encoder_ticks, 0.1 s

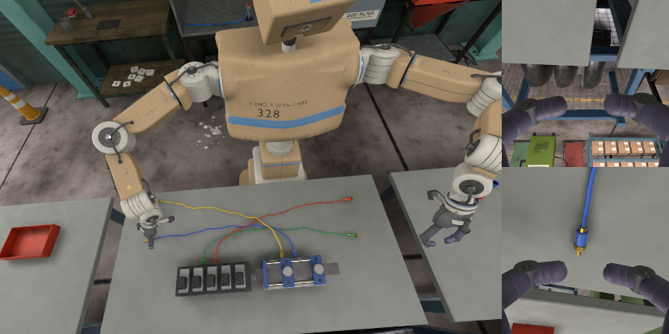R joints 82 60 -116 84 -59 -25 99, 371 -572 60, 11 -39 -91, 96 27 0, 28, tips 0 -23 130, 0 22 131. L joints 101 51 -97 93 -73 -13 47, 519 381 258, 44 5 -90, -11 99 0, 29, tips 0 23 130, 0 -22 131. Torso joints 521. Base. Camera 621 -125 963, -51 -2 -86, 7 100 -6
2980,2733,724,3000,1376,1764,3178,28,0,-23,130,0,22,131,3201,2630,944,3111,1216,1899,2586,29,0,23,130,0,-22,131,521,0,0,2048

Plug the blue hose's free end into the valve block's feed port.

2938,2714,722,2940,1415,1777,3172,27,0,-23,130,0,22,130,3201,2630,944,3111,1216,1899,2586,29,0,23,131,0,-23,131,521,0,0,2048
